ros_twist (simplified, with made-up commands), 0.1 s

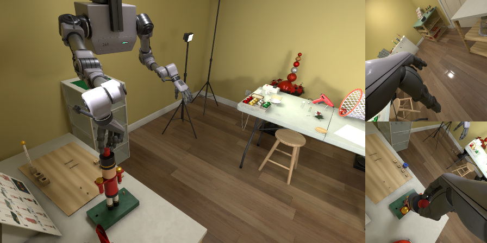R 633 -365 358, 16 -30 -94, -42 84 -34, 24, tips 15 25 125, 22 64 125, 5 65 126, -11 40 66, -27 37 59. L 306 344 240, 10 12 -99, -99 6 -9, 96, tips 15 12 123, 26 -105 124, 5 -106 125, -16 -106 122, -40 -102 103. Base. Camera 1290 -635 898, -60 61 -51, 68 73 7

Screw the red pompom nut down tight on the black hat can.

right_twist: {linear: {x: 0.000, y: 0.000, z: 0.000}, angular: {x: 0.00, y: 0.00, z: 0.00}}
right_gripper: {position: 0.020}
right_thumb: {thumb_x: -0.001, thumb_y: 0.028, thumb_z: -0.004}
right_index: {index_x: 0.000, index_y: 0.000, index_z: 0.000}
right_middle: {middle_x: 0.000, middle_y: -0.019, middle_z: -0.005}
right_ring: {ring_x: 0.000, ring_y: 0.000, ring_z: 0.000}
right_little: {little_x: 0.000, little_y: 0.000, little_z: 0.000}
left_twist: {linear: {x: 0.000, y: 0.000, z: 0.000}, angular: {x: 0.00, y: 0.00, z: 0.00}}
left_gripper: {position: 0.096}
left_thumb: {thumb_x: 0.000, thumb_y: 0.000, thumb_z: 0.000}
left_index: {index_x: 0.000, index_y: 0.000, index_z: 0.000}
left_middle: {middle_x: 0.000, middle_y: 0.000, middle_z: 0.000}
left_ring: {ring_x: 0.000, ring_y: 0.000, ring_z: 0.000}
left_little: {little_x: 0.000, little_y: 0.000, little_z: 0.000}
cmd_vel: {linear: {x: 0.000, y: 0.000}, angular: {z: 0.00}}
